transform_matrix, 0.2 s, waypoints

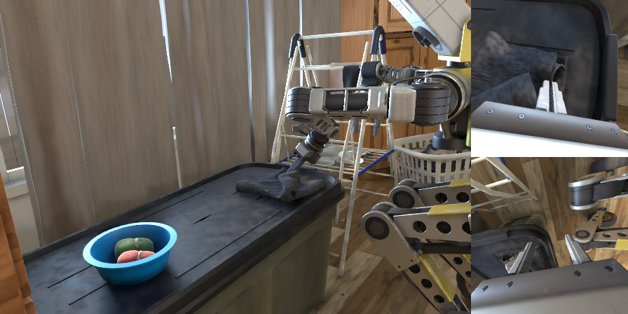R 319 -96 606, 0 21 -98, -100 0 0, 61. L 521 68 475, 59 19 -79, 2 -98 -22, 4. Camera -188 1173 917, 64 -72 -28, -76 -64 -7
right matrix: -0.004 -1.000 0.002 0.319 -0.979 0.005 0.205 -0.096 -0.205 -0.001 -0.979 0.606; gripper: 0.061
left matrix: 0.810 0.017 0.586 0.521 -0.115 -0.976 0.187 0.068 0.575 -0.219 -0.788 0.475; gripper: 0.004

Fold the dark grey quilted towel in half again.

left matrix: 0.817 0.014 0.576 0.522 -0.116 -0.975 0.189 0.070 0.565 -0.222 -0.795 0.479; gripper: 0.000
